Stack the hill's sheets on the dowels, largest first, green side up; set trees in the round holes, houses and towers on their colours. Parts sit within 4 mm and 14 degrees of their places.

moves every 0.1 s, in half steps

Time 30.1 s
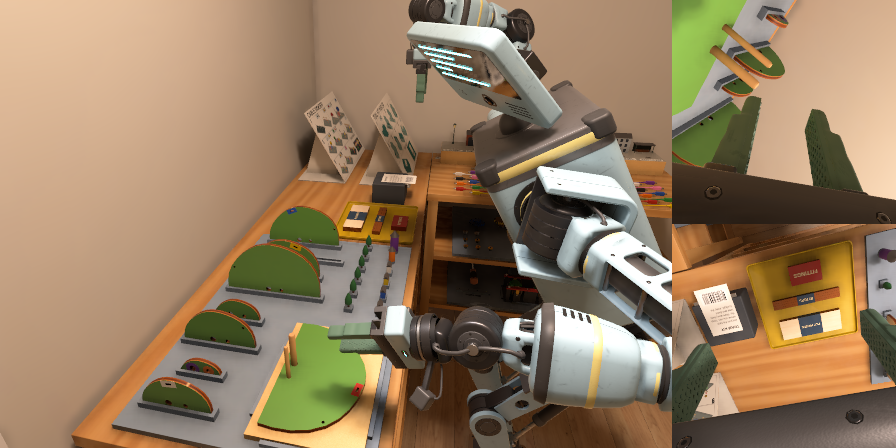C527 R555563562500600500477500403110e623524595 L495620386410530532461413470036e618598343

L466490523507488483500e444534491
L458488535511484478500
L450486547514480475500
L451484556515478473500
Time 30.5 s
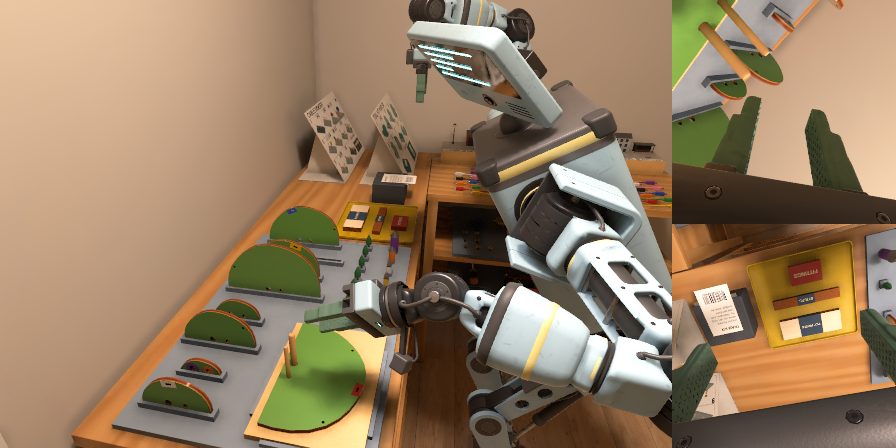C527 R555563561500600500477500403110e623524595 L485618395413542524451424458036e601603341

L458486560515476473500
L467486565514476475500
L474486571514476475500
L480488578515476473500
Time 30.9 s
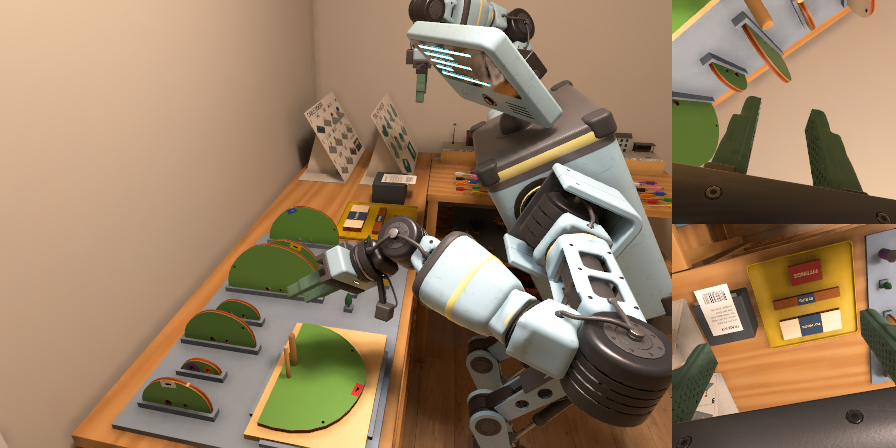C527 R555563561500600500477500403110e623524595 L478615410419557515447439441036e575594342

L483488581515476473500
L487488582515476473500
L489488582515476473500e398440558
L491490583514476475500e409438564
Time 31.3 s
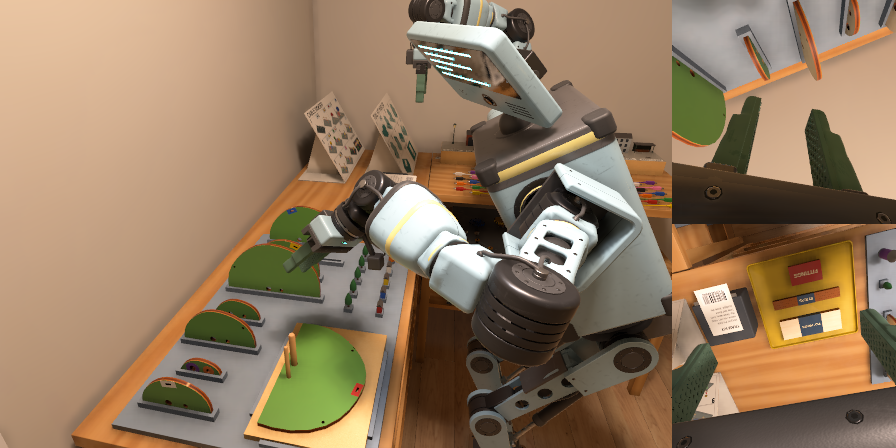C527 R555563562500600500477501403110e623524595 L475612427430571508448457426036e551581353

L492492581514478475500e420446567
L494494582517478474500e427456574
L494496580516476476500e435462574
L493498577514476475500
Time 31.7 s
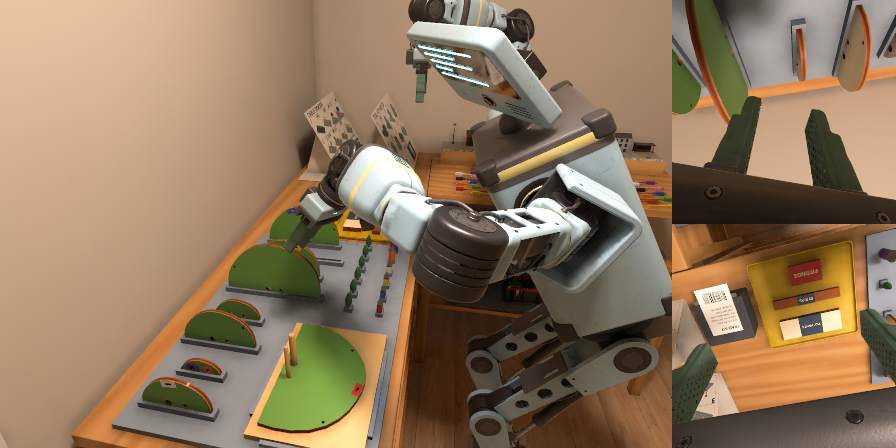C527 R555563562500600500477500403110e623524595 L474611445443582505456475414036e535571369

L492504573514478475500
L492512567516478476500
L490522553516476476500
L488530538513478477500
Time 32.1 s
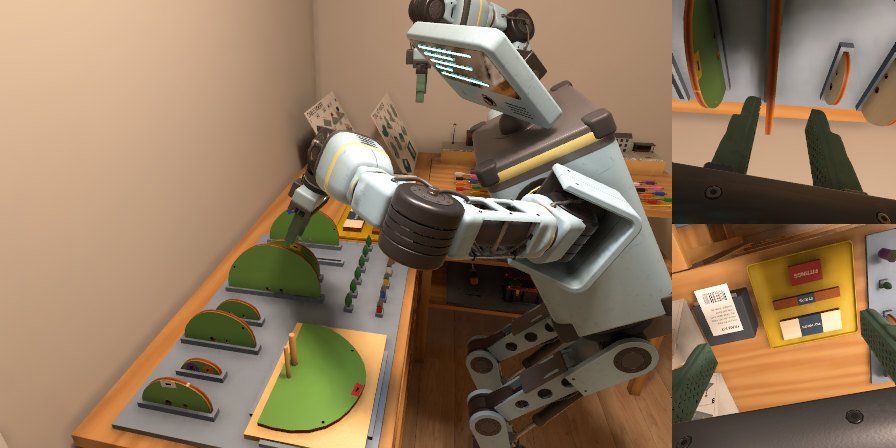C527 R555563562500600500477500403110e623524595 L472613457457590506467490406036e525569383

L488534524512482481500
L492528512509488486500
L495518503504492493500
L498508499503496497500
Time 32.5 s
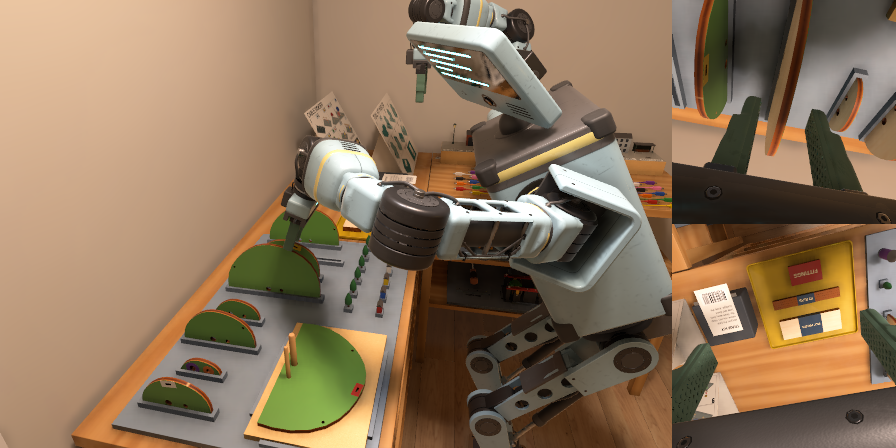C527 R555563562500600500477500403110e623524595 L470619460467594507477500403036e522571387

Le503494499
L500500500
hold
L498504499
